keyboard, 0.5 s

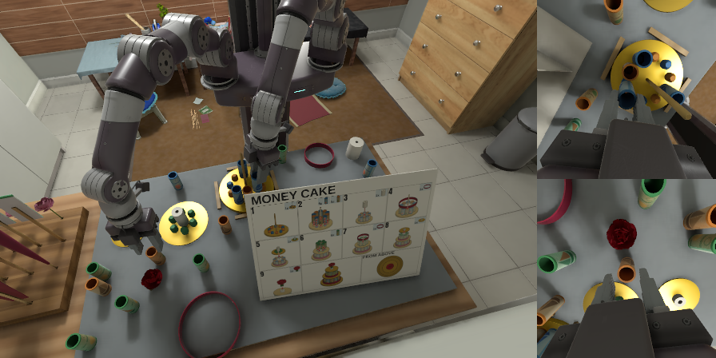R -325 629 254, 3 99 -17, -99 1 -14, 41. L -46 590 449, -16 98 -9, -52 0 85, 26. Base. Camera 725, -2 81 59, 100 3 0

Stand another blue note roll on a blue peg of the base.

R> f16 x8 L> f40 e1 x2
